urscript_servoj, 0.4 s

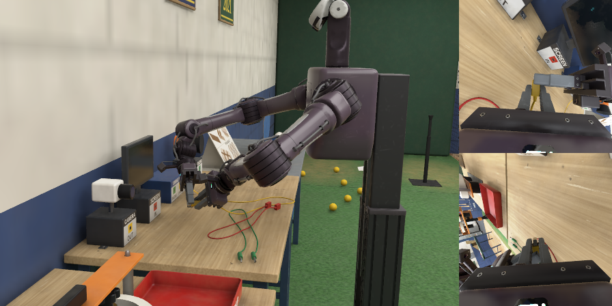R joints 71 29 -86 73 -61 26 117, 508 -3 96, -21 67 -71, 21 -68 -71, 13. L joints 55 45 -93 117 -6 -44 140, 482 -3 94, 64 -45 -62, 21 -67 71, 17. Torso joints 753. Base. Camera 253 1592 558, 8 -98 -18, -100 -8 2
servoj([1.2389, 0.5131, -1.4955, 1.2787, -1.0595, 0.4597, 2.0410]) # right
rq_move(225) # right
servoj([0.9561, 0.7927, -1.6305, 2.0439, -0.1078, -0.7747, 2.4463]) # left
rq_move(217) # left
set_torso([0.753])
set_base([0.000, 0.000, 0.0000])

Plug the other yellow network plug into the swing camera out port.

servoj([1.2390, 0.5127, -1.4958, 1.2772, -1.0598, 0.4605, 2.0406]) # right
rq_move(186) # right
servoj([0.9561, 0.7929, -1.6303, 2.0436, -0.1090, -0.7748, 2.4470]) # left
rq_move(255) # left
set_base([0.000, 0.000, -0.0001])
